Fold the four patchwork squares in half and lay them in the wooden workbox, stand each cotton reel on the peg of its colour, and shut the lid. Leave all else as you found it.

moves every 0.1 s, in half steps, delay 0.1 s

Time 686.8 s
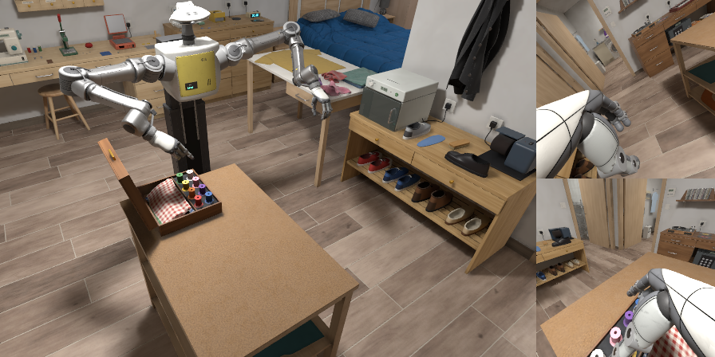C536 R409705576531584545582501443068t509494634i518610635m506547588r489542583e298639609 L573714694500599489435509576050t513482634i525417636m507417635r489416631e533633799

Rr500501495
Rm500499498r500501496
hold
hold
hold
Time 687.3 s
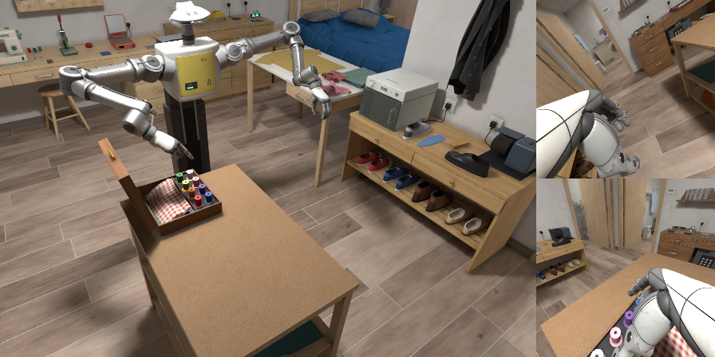C536 R409705576531584545582501443074t509490633i516612634m507547580r489543572e298639609 L573714694500599489435509576050t513482634i525417636m507417635r489416631e533633799

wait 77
R494490501496498499500t501506501i500492502
R491478499491494499500t501509501i500488502
R485464497487492498500t502511501i500487501
R482456494485490497500t502511500i500489500
R474448491481486496500t502510500i500491500
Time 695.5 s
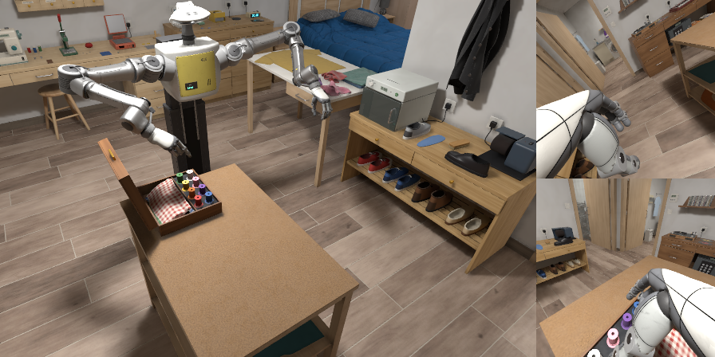C536 R407701575530586541584497446059t510499634i516600636m507547580r489543572e296638610 L573714694500599489435509576050t513482634i525417636m507417635r489416631e533633799

R471442489478484496500t502510500i500490500
R469440488475484497500t502510500i500490500
R469442488475482497500t502510500i500490500
R468446487476482495500t502510500i500490500
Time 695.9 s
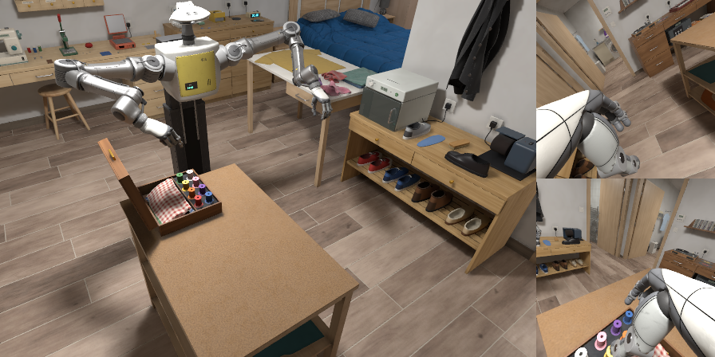C536 R402690572528591530589487456040t512511634i516588636m507547580r489543572e292633614 L572714694500599489435509576050t513482634i525417636m507417635r489416631e533633799

R469450485478484496500t501509500i500495500
R467454484477484498500t501508500i500494499
R466456483475482497500t499498500i500495499
R466458483476482495500t500503499i501489498m500500498r500500498
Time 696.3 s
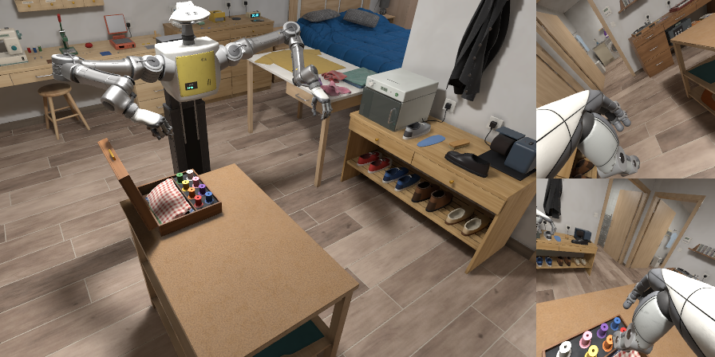C536 R395679568527595517593478470024t514523634i516579636m507547580r489543572e289629619 L573714694500599489435509576050t513482634i525417636m507417635r489416631e533634799

R464458481476484495500t500501500i500499500m500500501r500500499
R462460480477484498500t500501500m500500501
R462460478477484498500t500506500i500497500m500500499
R460462476475484497500t500501500i499501500m500501500r500500501
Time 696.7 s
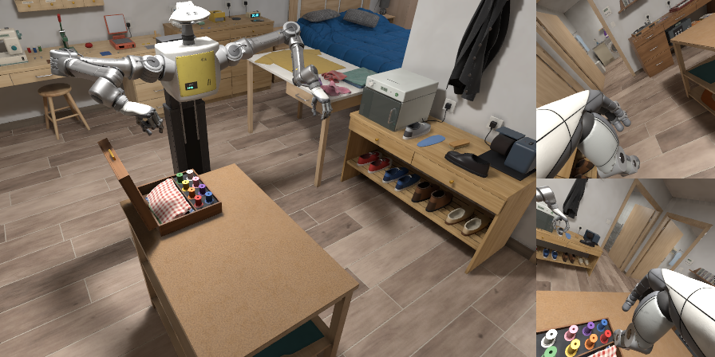C536 R388671563529596503595472486021t514524634i517575635m507547580r489543570e286625623 L572714694500599489435509576050t513482634i525417636m507417635r489416631e533634799

R459464475475484497500t500502500i500499500m500501500
R459468475475482497500t500499500i500503500m500500501
R459472475478482496500
R459478475478484496500
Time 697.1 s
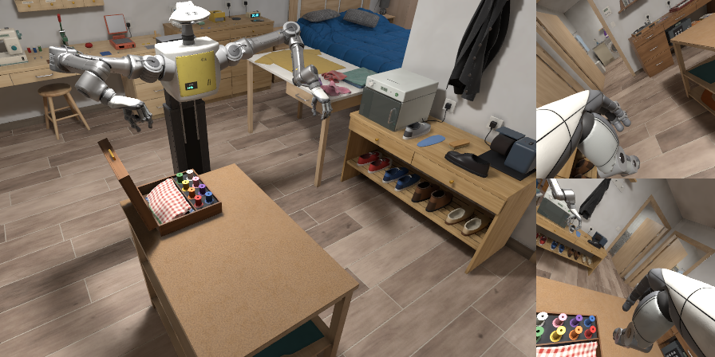C536 R381664558531595491595469501018t515526634i517574635m507548580r489543571e285623625 L572714694500599489435509576050t513482634i525417636m507417635r489416631e533634799

R457482474475484497500
R457488474475484497500
R457494474475484497500
R460500474475484497500
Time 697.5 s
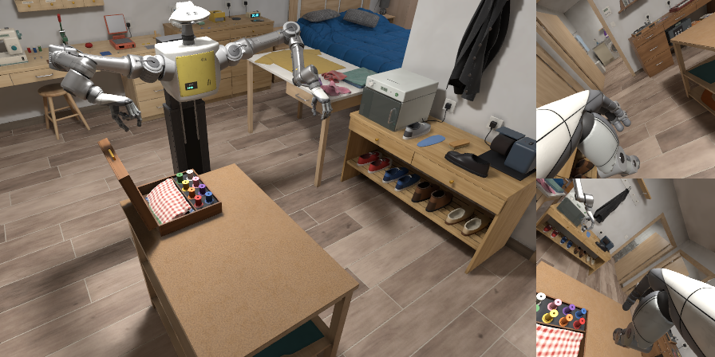C536 R373660552535591479593468518019t515526634i517575635m507547580r489543571e284622627 L572714694500599489435509576050t513482634i525417636m507417635r489416631e533634799

R461502472475482497500
R462504470477482498500
R461506469477484498500
R457508467475484497500
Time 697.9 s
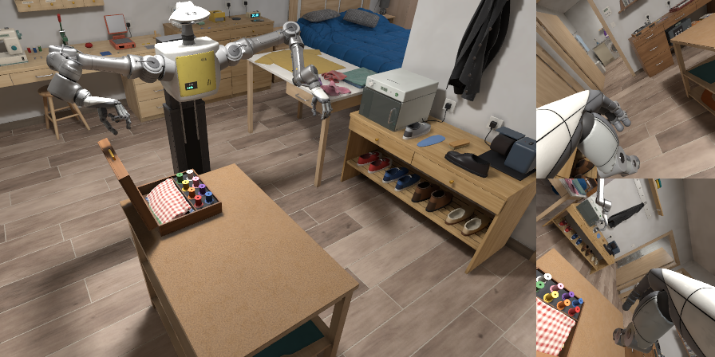C536 R363660544542585467588471537019t514526634i517575635m507547580r489543571e284623626 L572714694500599489435509576050t513482634i525417636m507417635r489416631e533634799

R455510463475484497500
R460518464480488498500
R466526468486490499500e515518476
R476526478490494500500
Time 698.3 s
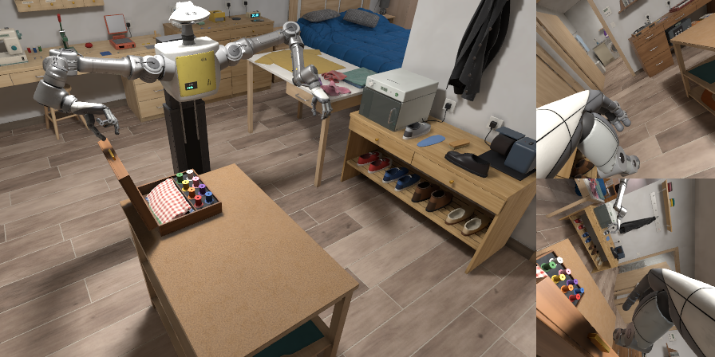C536 R355662536548577458583476551019t514526634i517575635m507547580r489543571e285626623 L572714694500599489435509576050t513482634i525417636m507417635r489416631e533634799

R486518485493496500500
R492510494
hold
hold
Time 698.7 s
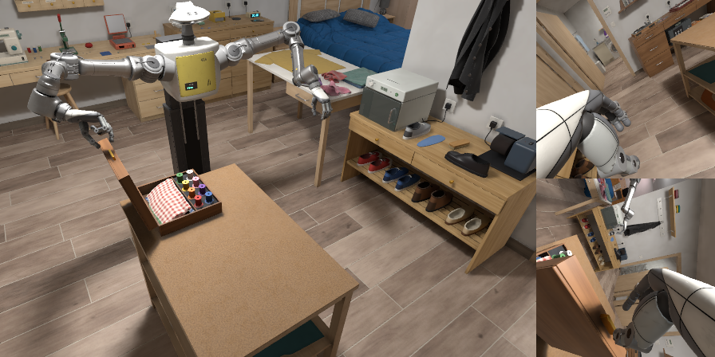C536 R352667532550574456581479555019t514526634i517575635m507547580r489543571e287628621 L572714694500599489435509576050t513482634i525417636m507417635r489416631e533634799

hold
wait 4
R500498503t500503500i499499500
R502500501t501505500i500498500
R506504499
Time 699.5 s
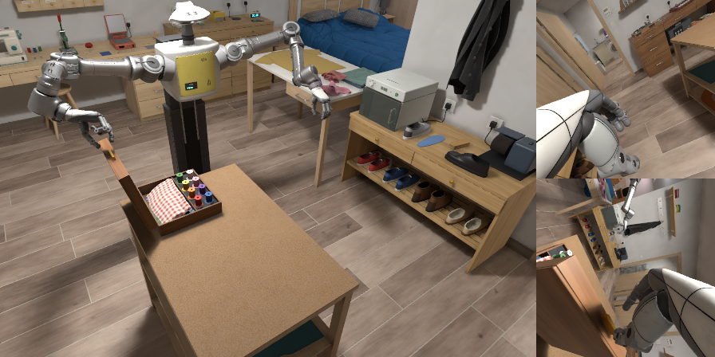C536 R352667532549575455581479555018t515527634i516575635m507547580r489543571e287628621 L572714694500599489435509576050t513482634i525417636m507417635r489416631e533634799

R507506497t501503500i500497500
R505508496
R504506498i499497500
R504506498t500499500i500501500
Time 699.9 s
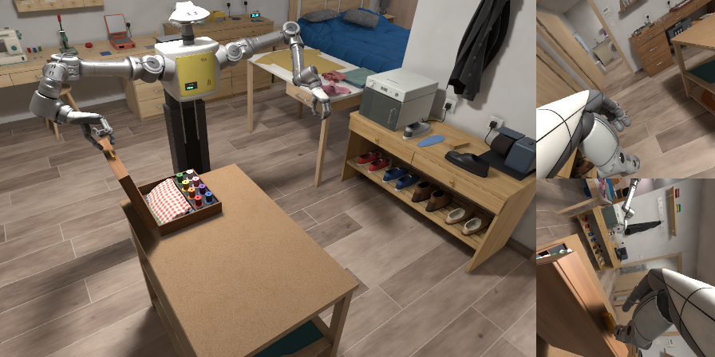C536 R353669531550575456581479555012t515531634i517572635m507547580r489543571e288630620 L572714694500599489435509576050t513482634i525417636m507417635r489416631e533634799

R506506499t500504499i500497499m500500499r500500499
R507508497t500500501i500500501m500500501r501500500
R507508497t500499500i500501500r500500501
R507506497t500505499i500496499m500500499r500500499
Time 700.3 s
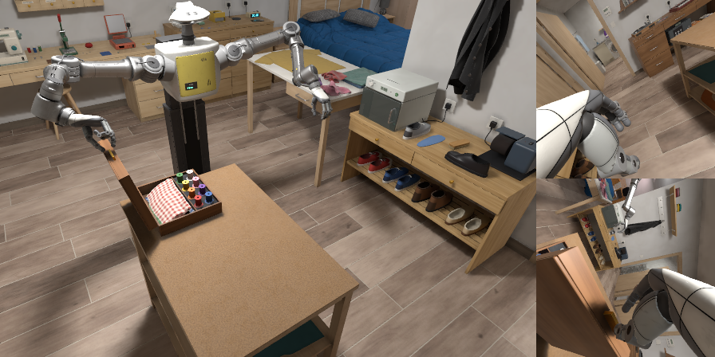C536 R354670530550575456581479555011t515532634i517571635m507547580r490543571e288631619 L572714694500599489435509576050t513482634i525417636m507417635r489416631e533634799

R504506498t500501500i500498500m500501500r499500500
R504506498t500503500i500498500
R506506499t500506499i501494499m500500498r500500498
R507506497t500498500i499500500m500500501r501500500
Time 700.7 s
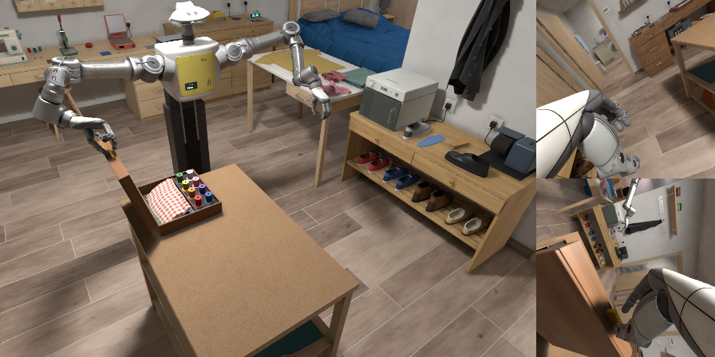C536 R355672529549575456581479555009t516534634i517570635m507547580r489543571e289632617 L572714694500599489435509576050t513482634i525417636m507417635r489416631e533634799

R507508497m500500501r500500501
R507508497i499503501
R504506498
R503504500
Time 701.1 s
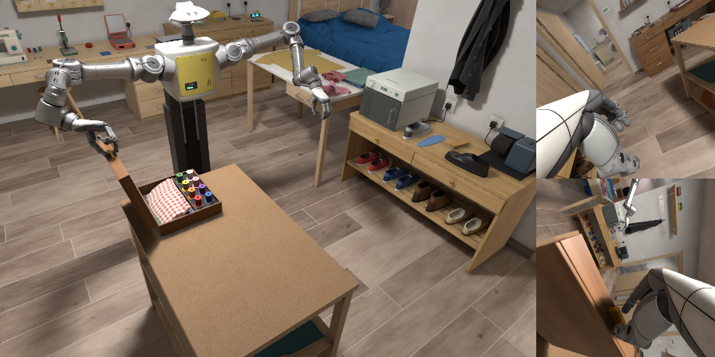C536 R357674528550575456581479555010t516532634i516570635m507547580r489543571e290633616 L572714694500599489435509576050t513482634i525417636m507417635r489416631e533634799

hold
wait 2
R499500502t500502500i500498500
Rt501504500i501495500
R500500503
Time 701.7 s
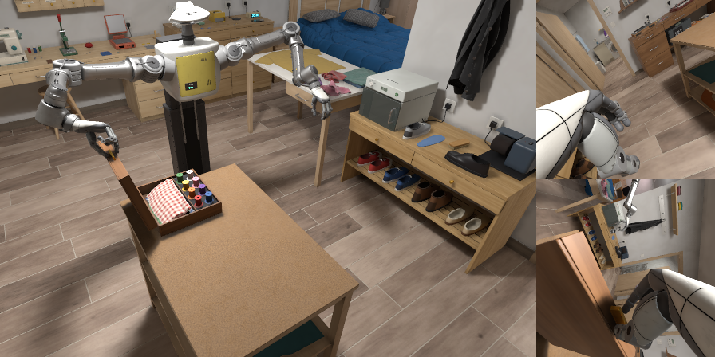C536 R357675528549575456581479555010t516532634i516569635m507547580r489543572e290634616 L572714694500599489435509576050t513482634i525417636m507417635r489416631e533634799

Rt500503500i500495500
Rt500503500i500495500
R499498502i500495500
Rt501503500i501495500
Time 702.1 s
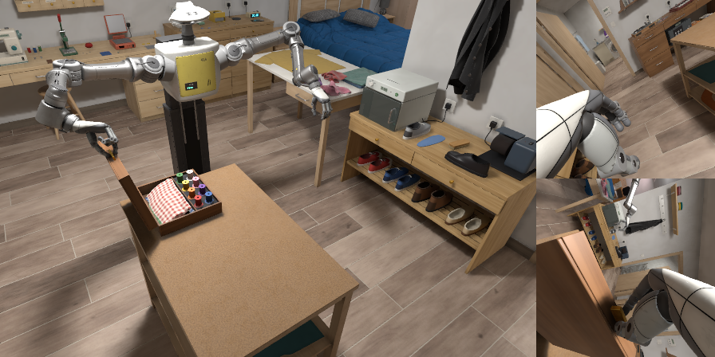C536 R357675528549575456581479555002t516537634i517563636m507547580r489543572e290634616 L572714694500599489435509576050t513482634i525417636m507417635r489416631e533634799

Rt501503500i501495500
Ri500500499
Rt500503499i501494498
Rt501510497i502487495m500500497r500500497
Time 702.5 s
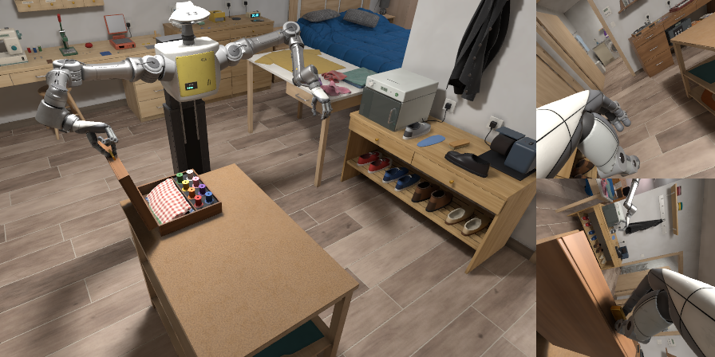C536 R357675527549575456581479555000t517539634i518560636m507547580r489543572e291634616 L572714694500599489435509576050t513482634i525417636m507417635r489416631e533634799

Rt501517494i503480492
Rt502518493i504480491m500500496r500500497
Rt502518493i504480492m500500497r500500497
Rt502518493m500500497r500500497
Rt502518493m500500497r500500497
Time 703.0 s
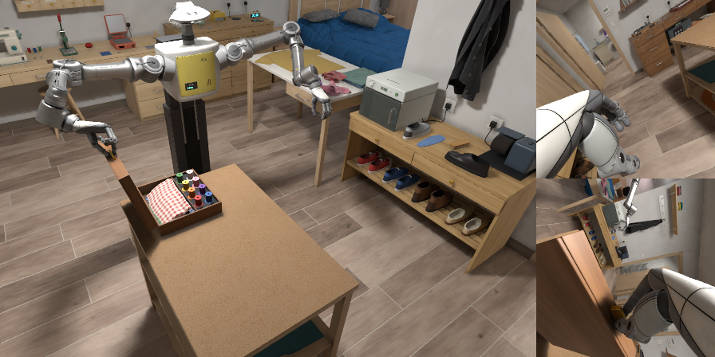C536 R358675527549575456581479555000t517540634i518558635m507548576r489543568e291634615 L572714694500599489435509576050t513482634i525417636m507417635r489416631e533634799

Rt502518493m500500497r500501497
Rt502518493m500500497r500501497
R500498503t502518493m500500497r500501497
R504496505t502518493m500500497r500501497
R506496509498500503500t502518493m500500497
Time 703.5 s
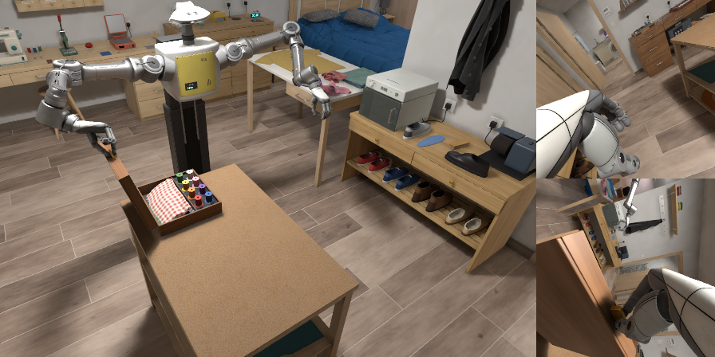C536 R358675528549575456581479555000t517540634i518558636m507548571r489545562e291634616 L572714694500599489435509576050t513482634i525417636m507417635r489416631e533634799

R511494513496500505500t502519493m500501497r500501499
R518492516495500506500t502519493r500502499
R523492519494500508500t502519493
R528492523493500510500t502519493
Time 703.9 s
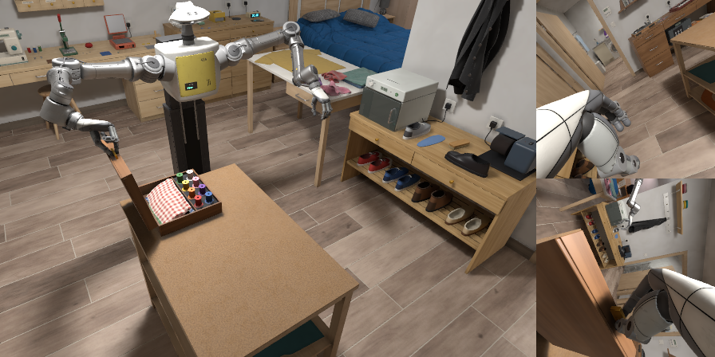C536 R360674529547575454582484555000t517539634i518558635m507549568r489547560e290632617 L572714694500599489435509576050t513482634i525417636m507417635r489416631e533634799

R531492525492500511500t502519493
R533492526491500513500t502519493
R535492527491500513500t502519493
R536494529491500513500t502519493i503482492
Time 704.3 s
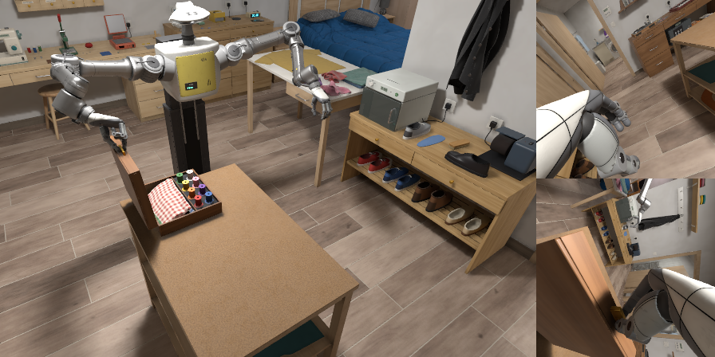C536 R367673534540576449583494556000t517539634i518558635m507549568r489547560e288629619 L572714694500599489435509576050t513482634i525417636m507417635r489416631e533634799

R536496529491500513500t502519493
R536496529491500513500t502519493
R535498527491500513500t502519493
R531500525492500511500t502519493
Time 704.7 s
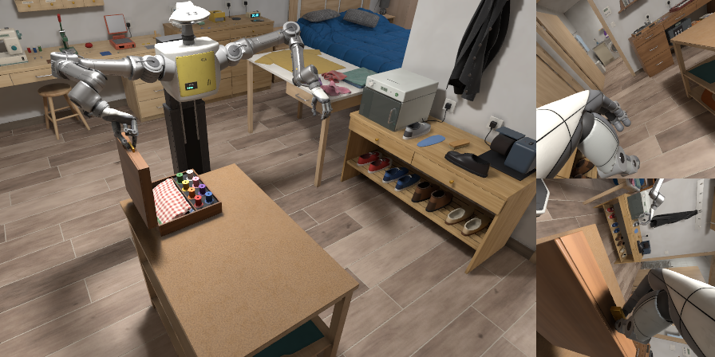C536 R374673539532576444583506556000t517539634i518558635m507549568r489547560e288627621 L572714694500599489435509576050t513482634i525417636m507417635r489416631e533634799

R525500523493500510500t502519493
R523500519494498508500t502519493
R518500516494498508500t502519493
R511498513t502519493
